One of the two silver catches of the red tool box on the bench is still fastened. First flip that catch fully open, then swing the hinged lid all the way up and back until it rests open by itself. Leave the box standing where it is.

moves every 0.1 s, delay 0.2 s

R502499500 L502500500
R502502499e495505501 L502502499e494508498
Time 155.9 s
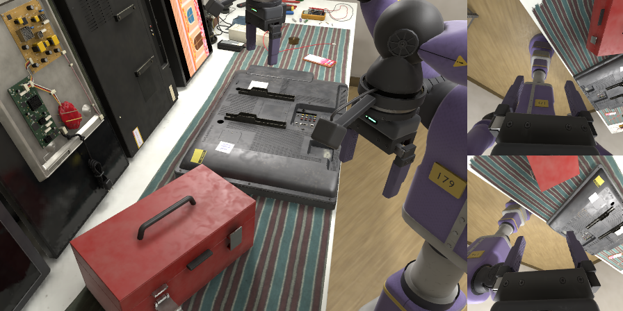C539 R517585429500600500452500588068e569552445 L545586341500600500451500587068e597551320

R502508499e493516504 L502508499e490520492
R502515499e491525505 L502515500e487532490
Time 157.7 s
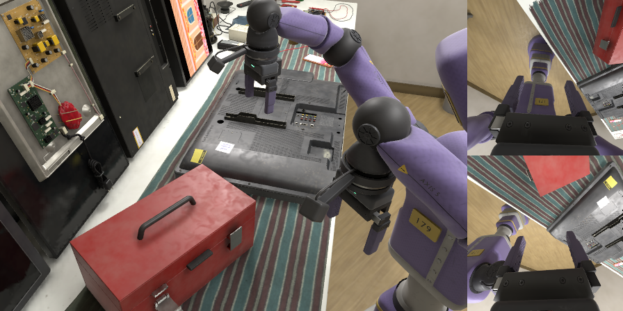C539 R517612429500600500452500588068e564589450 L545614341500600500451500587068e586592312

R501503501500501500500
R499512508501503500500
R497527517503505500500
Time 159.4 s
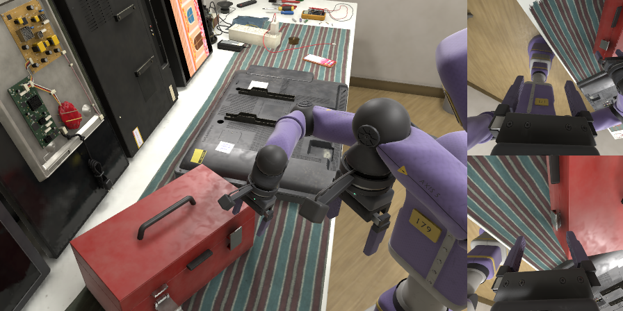C539 R512675400476597497430485570068e549636451 L545614341500600500451500587068e586592312

hold
hold
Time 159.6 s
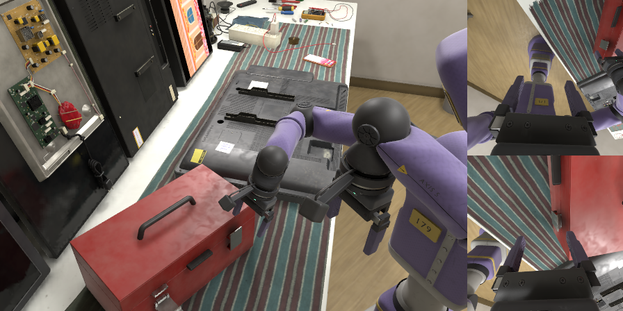C539 R512675400476597497430485570068e549636451 L545614341500600500451500587068e586592312

hold
R503499500
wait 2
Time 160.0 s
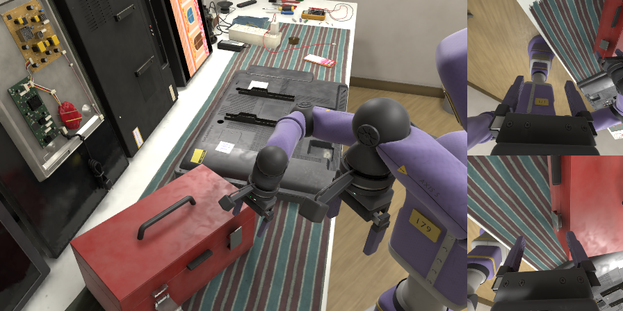C539 R512675400476597496430485570068e549636451 L545614341500600500451500587068e586592312

R502499500
hold
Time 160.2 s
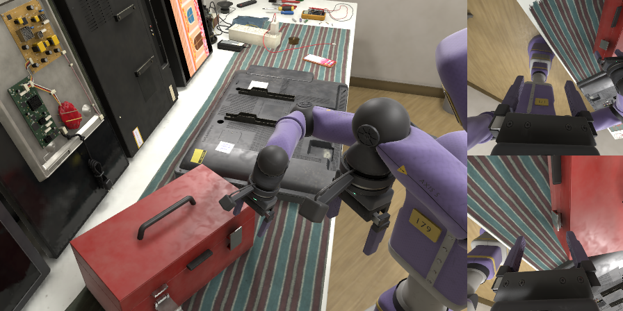C539 R512675400476597496430485570068e549636451 L545614341500600500451500587068e586592312

R501499500500500500460
R498504502503500502460
R495510504507501504460
R494513505509502504464
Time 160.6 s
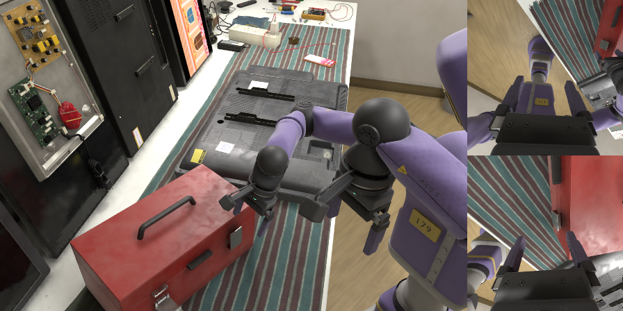C539 R512675400476597497430485570061e549635451 L545614341500600500451500587068e586592312

R494514506510501504500
R494514506510501504500
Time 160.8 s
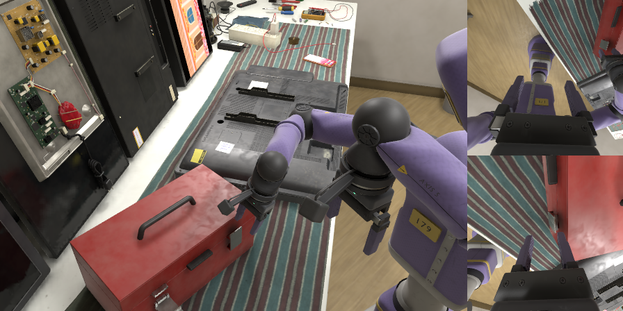C539 R510678401473596503432479570032e549637450 L545614341500600500451500587068e586592312

R495513506510501505500
R496513505509501505500
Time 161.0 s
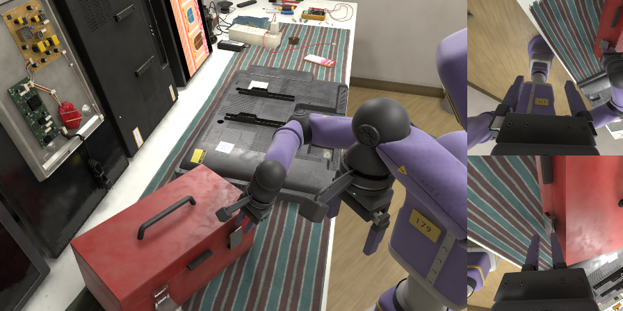C539 R508682403471595511433472568018e548639448 L545614341500600500451500587068e586592312

R497513504509501504500
R499512502506501503500
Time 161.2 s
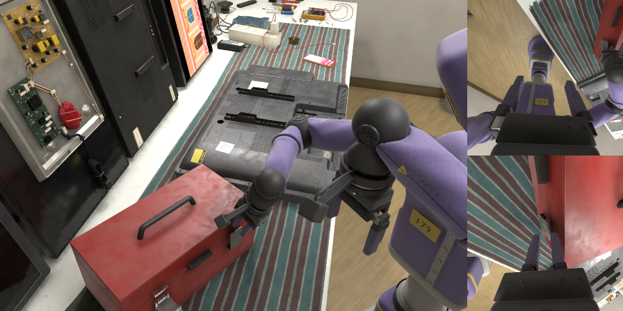C539 R507685404468593518434464566018e547642446 L545614341500600500451500587068e586592312

R502511500503500503500
R507508495504499506500
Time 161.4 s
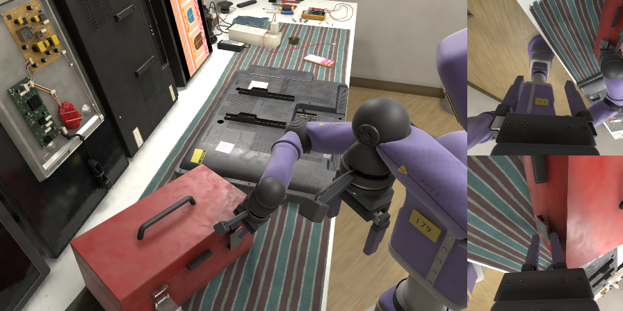C539 R506688405466591524436459565018e547644444 L545614341500600500451500587068e586592312

R511506491506499509500
R514508488508499512500
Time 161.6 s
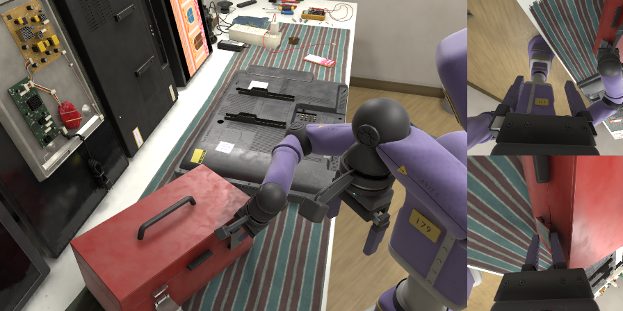C539 R506690404463589526437455564018e547645444 L545614341500600500451500587068e586592312

R514512487509498514500
R513515488510497515500
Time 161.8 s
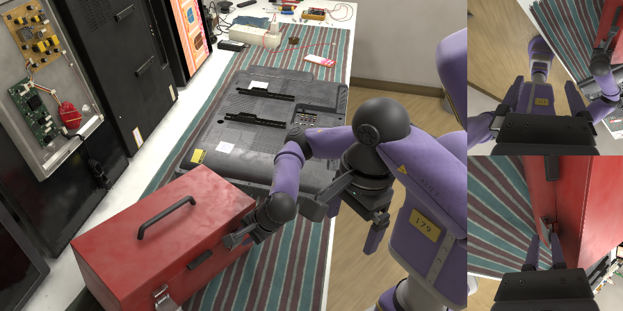C539 R509692402456585530440447560018e547648442 L545614341500600500451500587068e586592312

R511518491510497515500
R508520494510497515500
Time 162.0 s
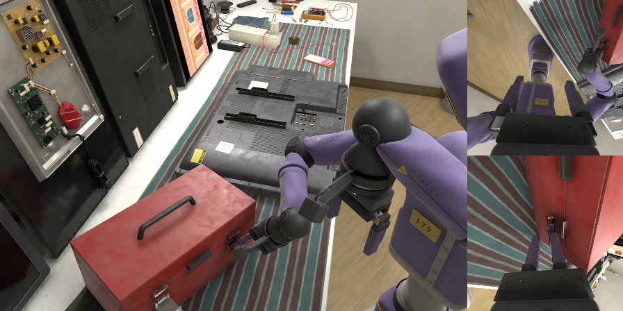C539 R511695399447577535445437555018e547652438 L545614341500600500451500587068e586592312

R505519496510497514500
R503516498508497512500
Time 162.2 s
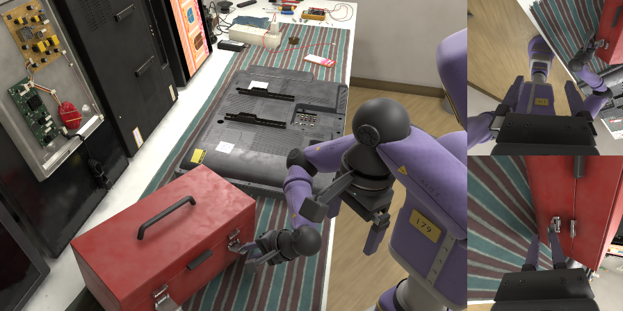C539 R513699398438567540452427548018e548657434 L545614341500600500451500587068e586592312

R501513499506497510500
R502507495504499505500
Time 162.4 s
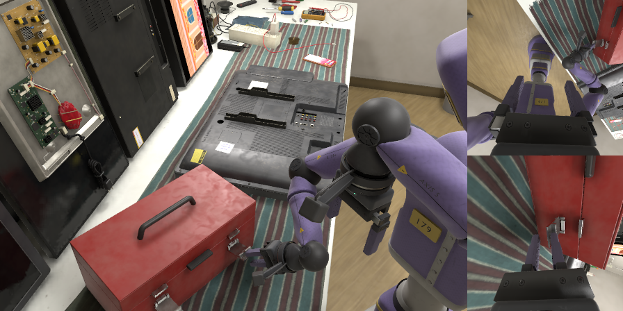C539 R514704397430557543459419541018e549661431 L545614341500600500451500587068e586592312

R503501488502500502500
R492494481503498503500
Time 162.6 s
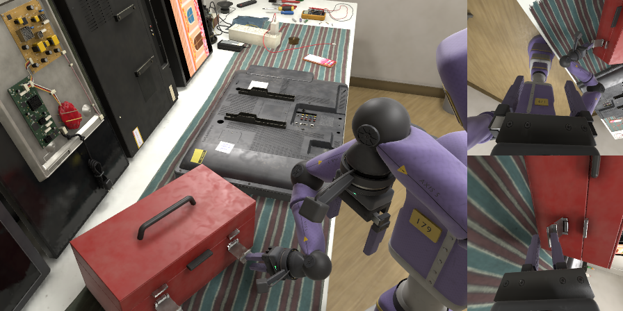C539 R514706397426550544464414537018e551663429 L545614341500600500451500587068e586592312

R477485479506497507500
R468476484508497511500e487491479
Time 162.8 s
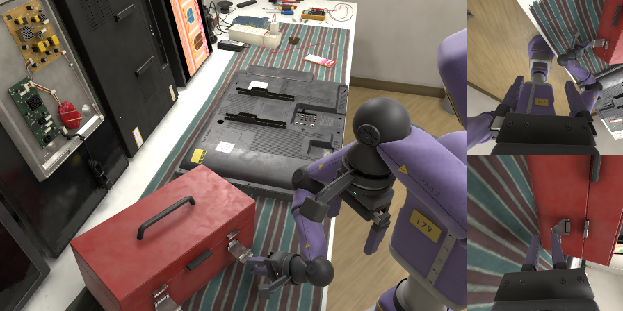C539 R514706393425549545465413535018e551665426 L545614341500600500451500587068e586592312

R463470492510498512500e485487484 L503499500
R465470496510498512500e487488487
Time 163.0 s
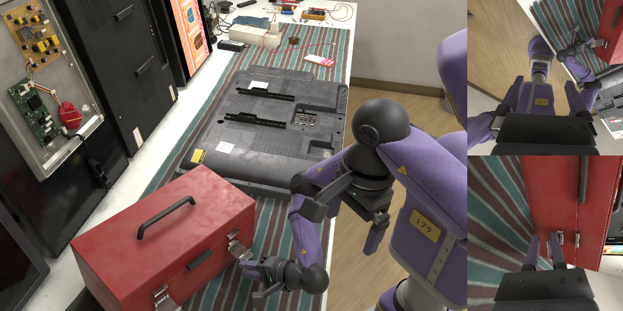C539 R507702389421541546470409530018e549665421 L545614341500600500451500587068e586592312

R472475496508498510500
R485484497505499506500
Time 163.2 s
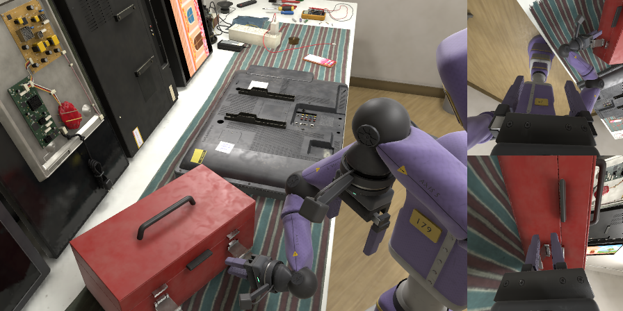C539 R499696388417530548478405522018e546662418 L545614341500600500451500587068e586592312

R496493499
hold
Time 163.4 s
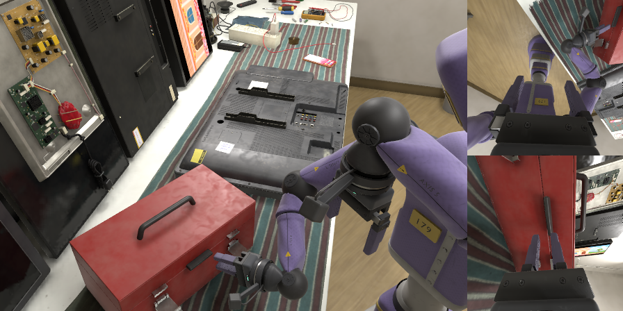C539 R493691387415522548484403517018e544660416 L545614341500600500451500587068e586592312

hold
R497500504
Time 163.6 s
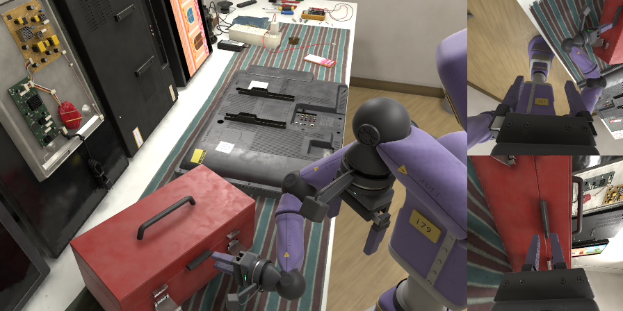C539 R492691387415521548485402515018e543660415 L545614341500600500451500587068e586592312

R492501508
R491501509
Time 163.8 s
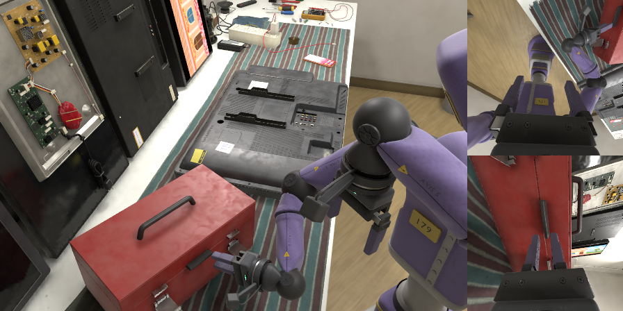C539 R492691387415521548485402516018e543659415 L545614341500600500451500587068e586592312

R494499508
R497493505
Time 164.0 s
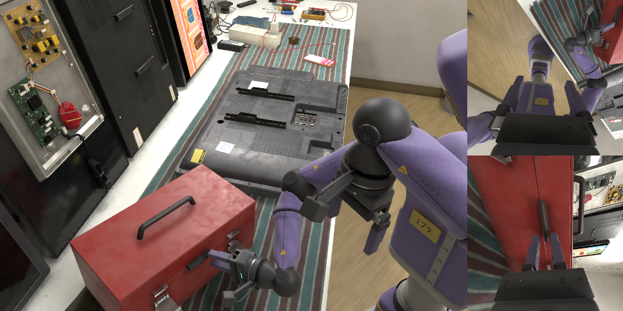C539 R490691389415521548485402516018e543659416 L545614341500600500451500587068e586592312

R500486502499500499500
R500479502497499497500
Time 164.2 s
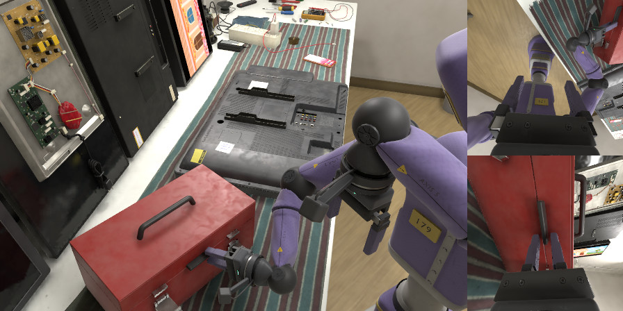C539 R488691391415521548485402516018e543659417 L545614341500600500451500587068e586592312

R498472503495499496496
R494465507493498494500
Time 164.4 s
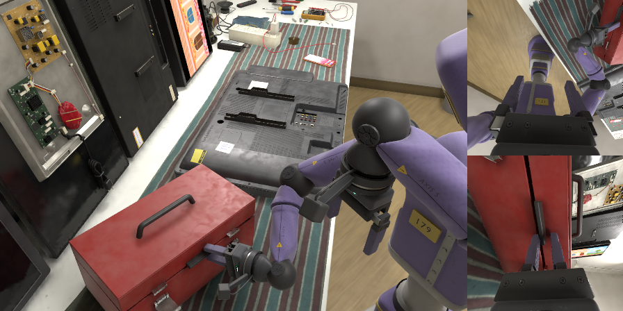C539 R488688391415523548483403517018e542657419 L545614341500600500451500587068e586592312

R491459510492498493500
R487455514491498492500
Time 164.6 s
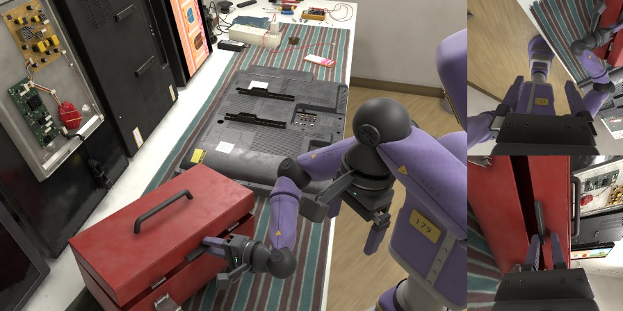C539 R487682392416529546479405521018e541654422 L545614341500600500451500587068e586592312

R484455516490498492500e495470521
R482457519490498492500
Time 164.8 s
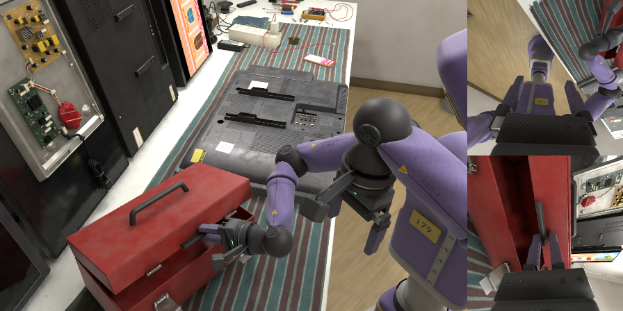C539 R485673394417537542473408527014e540650427 L545614341500600500451500587068e586592312

R480459521490498492500
R477462524490498492500
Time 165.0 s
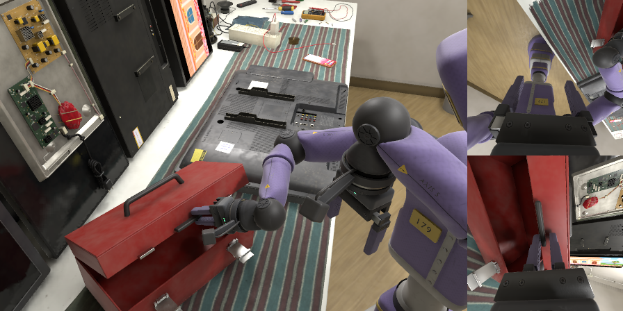C539 R481663398419545537467412534014e539643432 L545614341500600500451500587068e586592312

R475465526490498492500
R474470528490498492500
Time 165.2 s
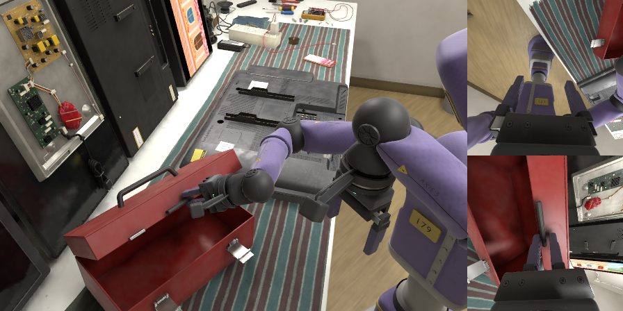C539 R476655403422553532460417540014e539637437 L545614341500600500451500587068e586592312

R473474529490498492500
R473479529490499493500
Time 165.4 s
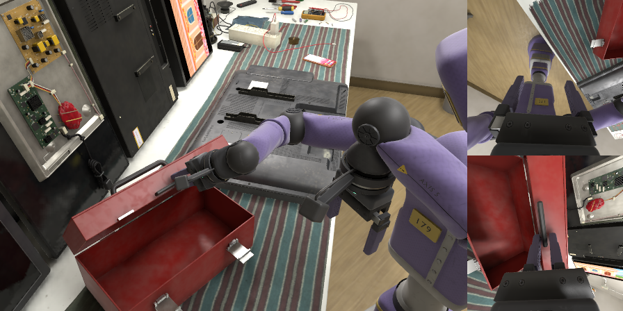C539 R470648409425561526454424546014e540633439 L545614341500600500451500587068e586592312

R473484529492499494509
R474488528496499497500
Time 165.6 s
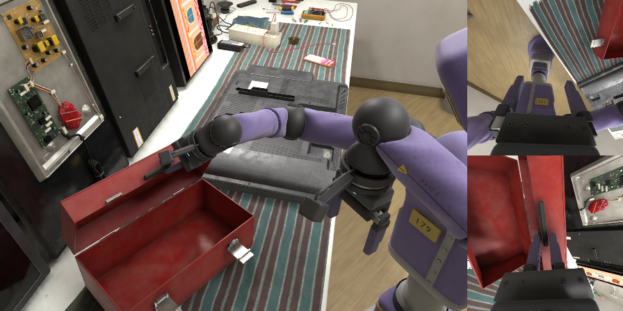C539 R463643416429567520449431551014e540630440 L545614341500600500451500587068e586592312

R475494526499499501519
R478502523504500505500
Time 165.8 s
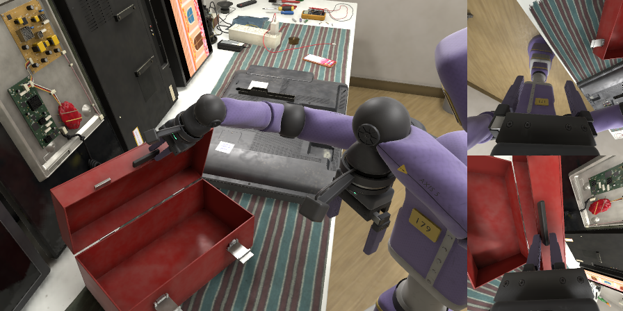C539 R457640423432571515446436555020e538627438 L545614341500600500451500587068e586592312

R481508521508500508515
R484511518509500509500
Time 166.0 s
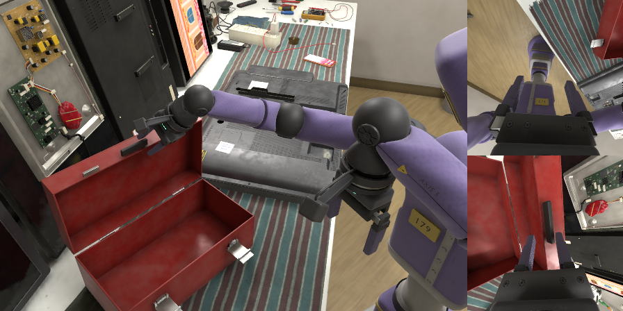C539 R451639428430570515446435554033e537625435 L545614341500600500451500587068e587592312

R486512516508500508509
R489512513506501506500
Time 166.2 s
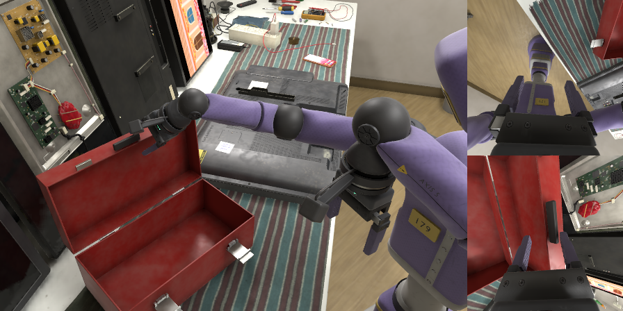C539 R447641433426565519450429550048e536626433 L545614341500600500451500587068e587592312

R492509510505501505505
R494508508504500504500
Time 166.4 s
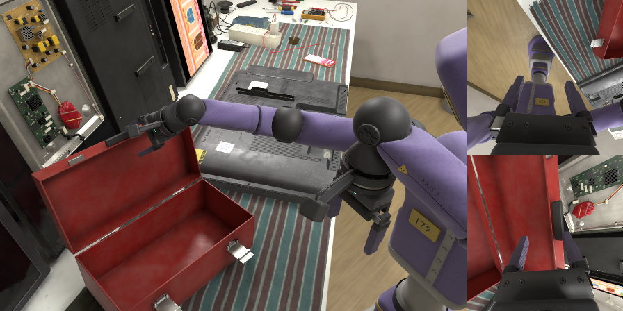C539 R443644437423560522454424546056e535627432 L545613341500600500451500587068e587592312

R497507506503500502500
R503501499502500501500
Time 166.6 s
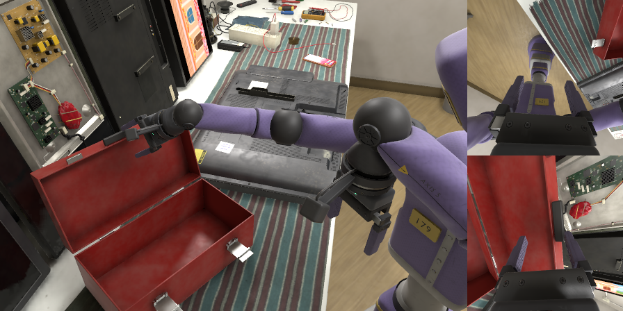C539 R441645439421556524458421544062e535627430 L545613341500600500451500587068e587592312

R511493491501500500506
R522487483
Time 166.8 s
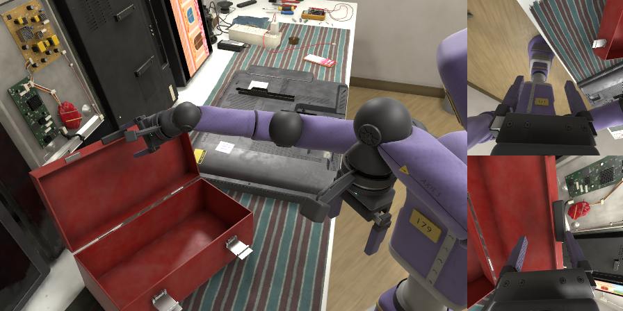C539 R440646440420554525459420543061e534627428 L545614341500600500451500587068e586592312

R530484475
R535484469
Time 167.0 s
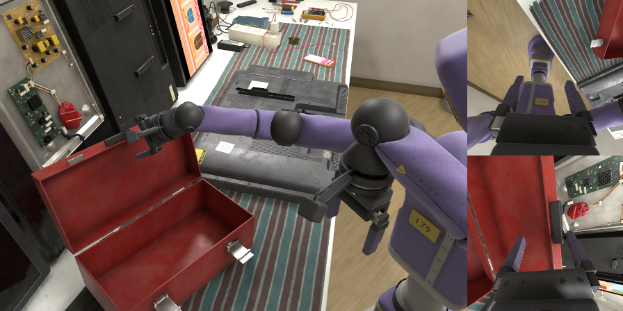C539 R442644438420554525459419542068e535628431 L545614341500600500451500587068e586592312

R535486467e505498510
R530489472
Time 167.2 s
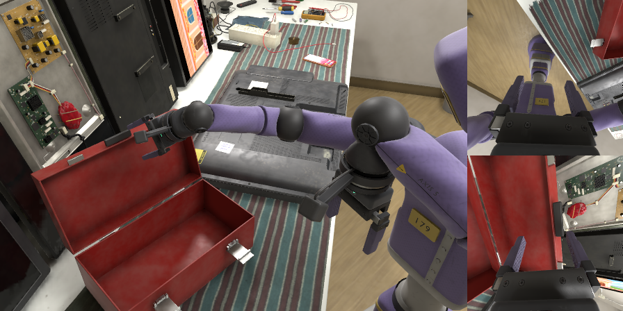C539 R448640432420554525459419542068e538629437 L545613341500600500451500587068e587592312

R522493479
R513497488
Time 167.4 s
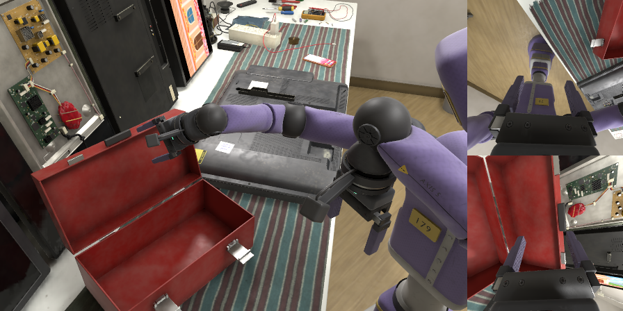C539 R455637425420554525459419542068e540629440 L545613341500600500451500587068e587592312

hold
hold
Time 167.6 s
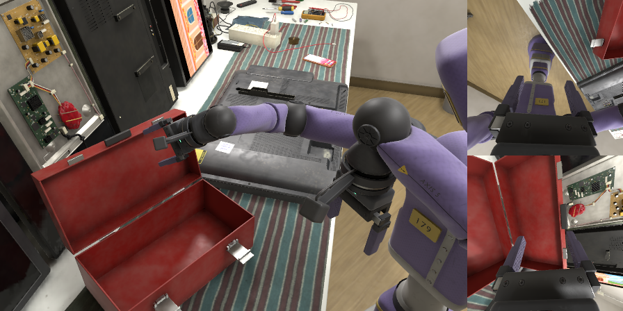C539 R459636421420554525459419542068e540628441 L545614341500600500451500587068e586592312

hold
hold
hold
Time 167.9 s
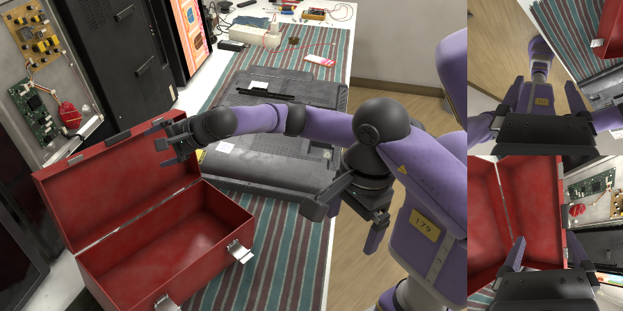C539 R459636421420554525458419542068e540628441 L545614341500600500451500587068e586592312

R503498499
R503498498
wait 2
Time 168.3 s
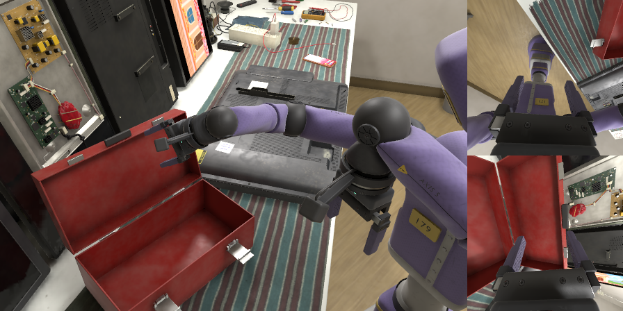C539 R459636420420554525458419542068e540628441 L545614341500600500451500587068e586592312

hold
hold
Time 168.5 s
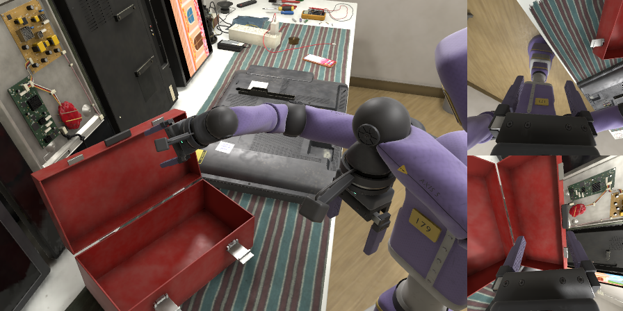C539 R459636420420554525458419542068e540628441 L545614341500600500451500587068e586592312

hold
hold
